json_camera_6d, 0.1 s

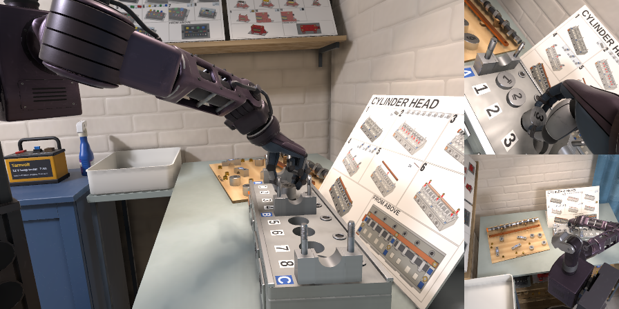R 112 62 615, 7 98 19, 94 -13 32, 28, tips 12 18 104, 21 58 105, 5 59 105, -9 36 47, -18 35 43. Base. Camera 294, -5 -98 -21
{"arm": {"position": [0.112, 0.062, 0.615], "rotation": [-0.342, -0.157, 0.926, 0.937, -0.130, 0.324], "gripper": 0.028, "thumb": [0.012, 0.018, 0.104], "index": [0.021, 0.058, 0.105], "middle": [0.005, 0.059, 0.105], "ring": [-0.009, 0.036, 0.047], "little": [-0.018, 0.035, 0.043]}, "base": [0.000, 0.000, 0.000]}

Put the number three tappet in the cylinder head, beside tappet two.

{"arm": {"position": [0.112, 0.067, 0.617], "rotation": [-0.341, -0.153, 0.928, 0.938, -0.128, 0.323], "gripper": 0.014, "thumb": [0.013, 0.032, 0.101], "index": [0.019, 0.052, 0.104], "middle": [0.005, 0.053, 0.103], "ring": [-0.009, 0.036, 0.046], "little": [-0.018, 0.035, 0.043]}, "base": [0.000, 0.000, 0.000]}
